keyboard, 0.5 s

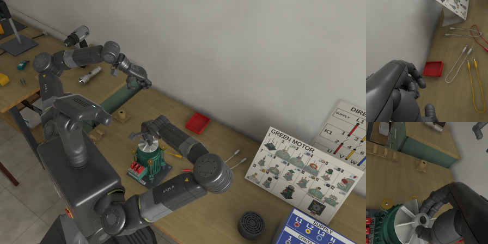R -100 972 746, 0 100 0, -43 0 90, 19, tips 16 29 125, 25 63 126, 6 62 125, -10 43 56, -22 42 51. L -157 875 964, 0 100 -1, -100 0 -10, 18, tips 17 -24 106, 17 -70 108, 6 -44 74, -10 -40 66, -21 -39 60. Base. Camera 1225, 4 75 66, 100 -5 0

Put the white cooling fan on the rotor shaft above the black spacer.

R> d1 f10 x15
